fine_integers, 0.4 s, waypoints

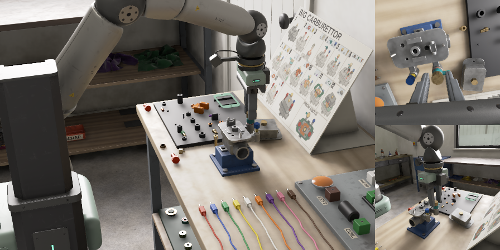R 63 -527 978, 0 0 -100, 99 -11 0, 28. Camera -1285 -23 1649, 87 -22 -44, -26 -96 -3
6310,-52698,97785,23405,20918,-14,2782

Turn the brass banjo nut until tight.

6338,-52692,97798,29529,10608,-17,1092
